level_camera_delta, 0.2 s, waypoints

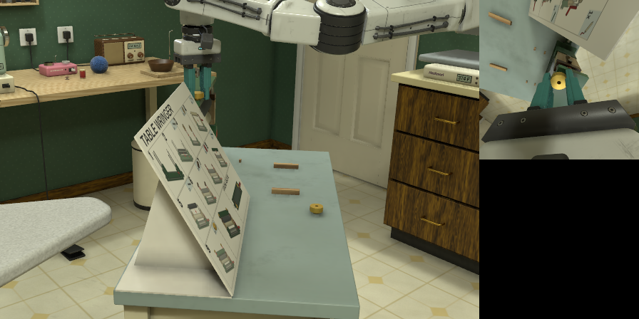R -89 293 1315, 0 100 0, -88 0 -47, 25. Base. Camera 517, 1 32 95, 100 -2 0

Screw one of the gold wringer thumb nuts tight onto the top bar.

R499500499500554500475 B500500500
